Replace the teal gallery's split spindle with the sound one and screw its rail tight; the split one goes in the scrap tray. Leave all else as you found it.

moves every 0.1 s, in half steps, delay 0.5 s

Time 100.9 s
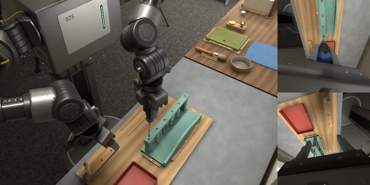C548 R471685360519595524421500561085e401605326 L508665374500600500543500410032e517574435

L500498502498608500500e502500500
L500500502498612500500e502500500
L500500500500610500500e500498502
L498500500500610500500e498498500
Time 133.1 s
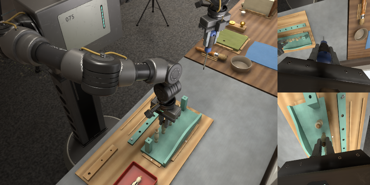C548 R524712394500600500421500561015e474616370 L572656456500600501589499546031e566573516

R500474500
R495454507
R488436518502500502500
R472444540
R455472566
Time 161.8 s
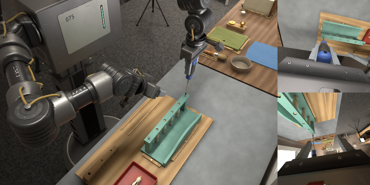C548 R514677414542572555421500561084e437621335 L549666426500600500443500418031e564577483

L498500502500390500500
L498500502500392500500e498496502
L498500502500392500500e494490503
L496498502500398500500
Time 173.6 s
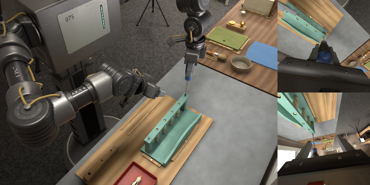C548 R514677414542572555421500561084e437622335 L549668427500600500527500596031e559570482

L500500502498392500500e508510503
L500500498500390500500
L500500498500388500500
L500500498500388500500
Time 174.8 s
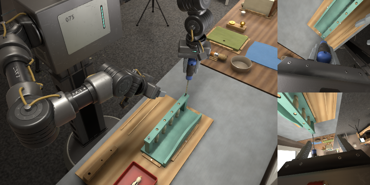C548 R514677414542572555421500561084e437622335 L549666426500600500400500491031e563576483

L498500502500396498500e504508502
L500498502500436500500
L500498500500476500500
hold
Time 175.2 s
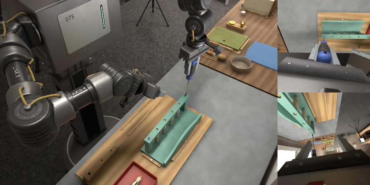C548 R514677414542572555421500561084e437621335 L550666426500600500430500429031e564577483

L498500500500500500500
hold
L498500502
L496504502
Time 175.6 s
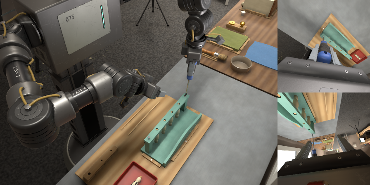C548 R514677414542572555421500561084e437622335 L550666426501600500482500402031e565579483

L496512502500498500500
L498518500500504500500
L500512500500538500500
L498510500500572500500
L502510498500590502500e496494498
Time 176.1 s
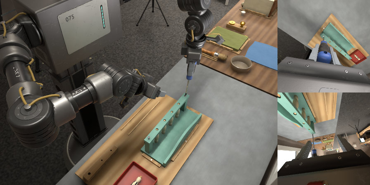C548 R514677414542572555421500561084e437622335 L549667426501600500482500402031e565580483

L502510500500594502500e494490499
L500510500500594502500
L498510500500592500500
L498510500500594500500
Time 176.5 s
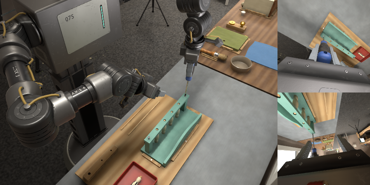C548 R514677414542572555421500561084e437621335 L549668427501600500465501406031e565580482

L500510500500588502500
L500510500500560502500
hold
hold
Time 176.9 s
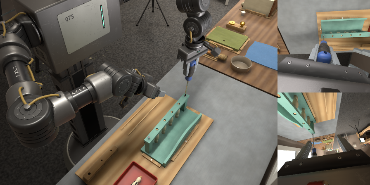C548 R514677414542572555421500561084e437622335 L549668426501600500415501447031e564578482

hold
L500504500500492502500
R500500498 L500498500500480502500e498496500
R490502487498500502500 L500492500500482502500
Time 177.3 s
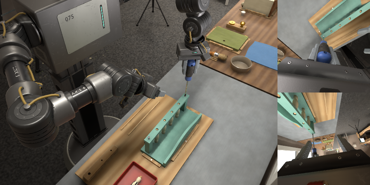C548 R514677414542572555421500561084e437622335 L548668426501600500400501493031e564577482

R476504471495500505500 L498482500
R455508447489500507500 L496466498
R437512429485500510500 L493456495500496500500
R430514416483500512500e437468475 L483464478500470502500
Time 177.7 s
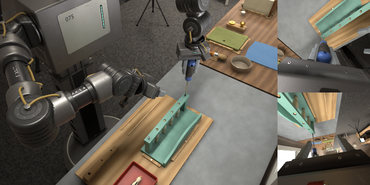C548 R514677414542572555421500561084e437622335 L549668426501600500401501487031e563577482

R427514412484498514500e435466478 L469480459500440502500
R429514408482500516500e440466483 L457492447500422500500
R429516410482500514500e440472485 L453498441500414500500
R427514412482500514500e440476489 L451500439500410500500e466502434
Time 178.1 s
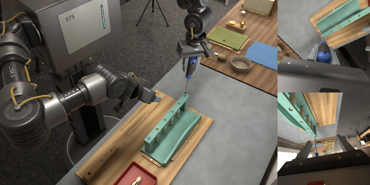C548 R508679405539577551421500561084e432620333 L548663426500600500401500483031e563574483

R427514412482500514500e443478491 L448500438500410500500e456494435
R427514412482500514500e447480494 L449498440500410500500e456500437
R432512415484500514500e451482496 L450498437500408500500e460510438
R450510437487500512500 L452500439500410500500e455506441
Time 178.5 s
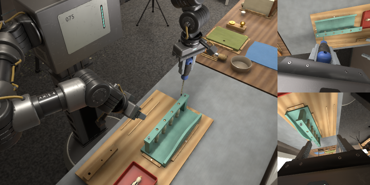C548 R491682384531587539421500561084e416612328 L540659416499600500423499436031e558573473

R469506459491500507500 L452500439500410500500e449504442
R486502482 L452498439500410500500e447504444
R495500495498500502500 L451500439500410500500e443506446
L452500439500410500500e444512448
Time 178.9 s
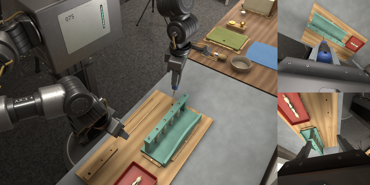C548 R476685366522593528421500561084e404608326 L530659403500600500479500402031e549574460

R500500500 L452500439500410500500e440510451
L452498439500410500500e438514451
L455498441500410500500e434512455
L467502458500410500500e454514469
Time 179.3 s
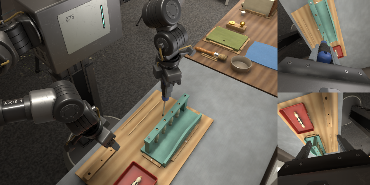C548 R472686360519595525421500561084e401607326 L520659389500600500544501410031e537574447

L483504478500410500500e476508485
L495506493500412500500e497512494
L502504500500418500500e504508498
L500504502500436500500e504502502
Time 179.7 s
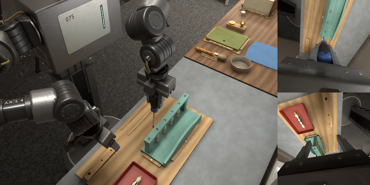C548 R472686360519595524421500561084e401607326 L510659376499600501590501456031e524577437

L498502502500458500500
L498500502500480500500
L500500502500494500500
hold
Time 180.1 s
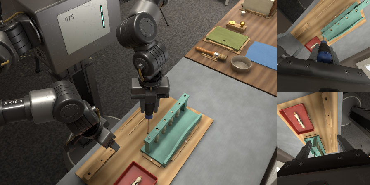C548 R472686360519595524421500561084e401607326 L508660373499600500598501518031e521580434

hold
L500498500
hold
L500504500500496500500
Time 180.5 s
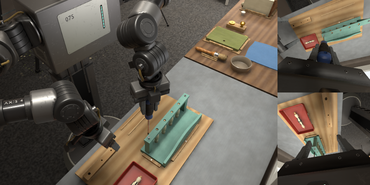C548 R471686360519595525421500561084e401607326 L507661373499600500593501536031e522580434

L498516502500490498500
L500522504500484498500
L502518502500482500500
L500514500500488500500
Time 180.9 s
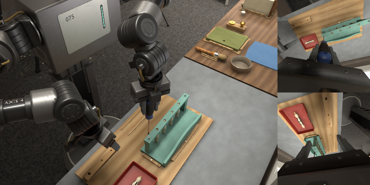C548 R472686360519595524421500561084e401607326 L508661373499600500593501536031e522580434

L500516500500494500500
L500514502500522500500
L500506500500566500500e495486505
L502506500500596500500
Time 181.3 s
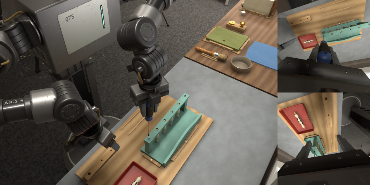C548 R472686360519595524421500561084e401607326 L508664374500600500589500546031e523583433

L504506500500608500500
L504506500500610500500e483476506
L502506500500610498500
L502506498500610498500
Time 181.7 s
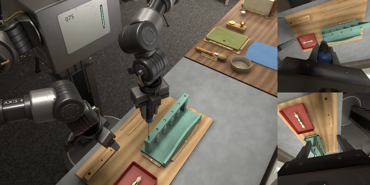C548 R471685360519595524421500561084e401607326 L508666374500600500593500537031e523584433

L502506498500610498500e483490496
L502504496500610498500e492498497
L502504496500610498500e494500497
L502504498498610498500e496498498
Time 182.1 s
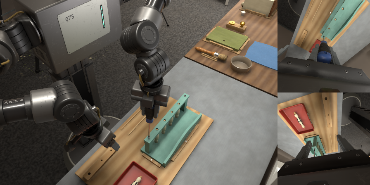C548 R471686360519595524421500561084e401607326 L508666374499600500588501453031e520578435

L500504498498610498500e500500500
L500504496498610498500e500504498
L502504496498610500500e500502498
L500504496498608500500e502502500
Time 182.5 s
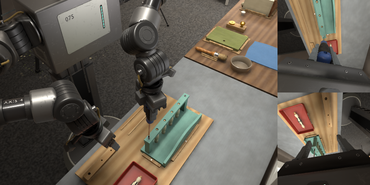C548 R471686360519595524421500561084e401607326 L508666373499600501529501404031e517576434

L496504497498608498500e502502500
L496504497498610498500e502502500
L498504498498610500500e504502502
L500504498498610502500e506502503
